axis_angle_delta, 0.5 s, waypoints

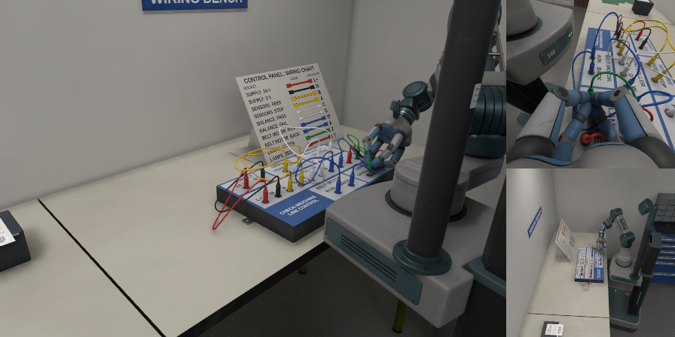R 311 -115 897, -18 80 -57, 85 -16 -50, 6, tips 0 -15 156, 12 0 156, 0 10 154, -9 0 154. Base. Camera -371 663 1317, 79 -46 -41, -50 -86 0

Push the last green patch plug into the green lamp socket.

position: 0.1 -0.9 -0.9; rotation: -0.98 0.00 -0.18 5.1; gripper: 0.0; thumb: 0.0 1.8 -1.0; index: -2.6 0.0 -1.7; middle: 0.0 -2.3 -1.5; ring: 2.2 0.0 -1.5
base: 0.0 0.0 0.0
